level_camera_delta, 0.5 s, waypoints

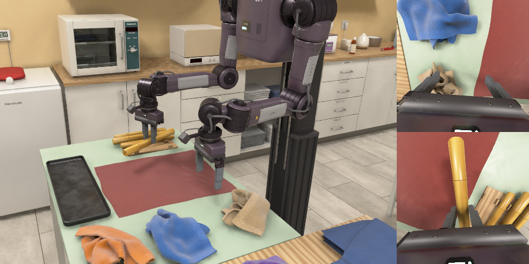R -178 594 1383, 0 100 0, -81 0 58, 29. L 43 560 1028, 0 100 0, -45 0 90, 110. Base. Camera 1482, 1 38 93, 100 -2 0

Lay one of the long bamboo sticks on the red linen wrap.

R507510404500435500496 L500500500500500500500
